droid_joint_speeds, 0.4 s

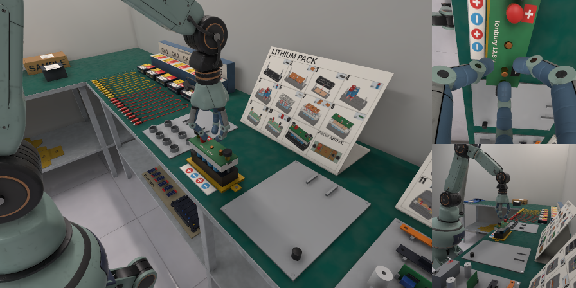R joints 4 5 112 1 52 19, 397 -31 136, 0 0 -100, 91 -41 1, 26, tips 0 -21 147, 19 10 147, -18 11 147. Torso joints 179. Base. Camera 73 -491 490, 48 67 -57, 79 -62 -5

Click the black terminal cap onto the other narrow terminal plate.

[0.56, 0.07, -0.05, 0.14, 0.00, -1.18, 0.81, 0.000, 0.000, 0.000, 0.000, 0.000, 0.000, 0.000, 0.000, 0.000, 0.000, 0.000, 0.000, 0.000]
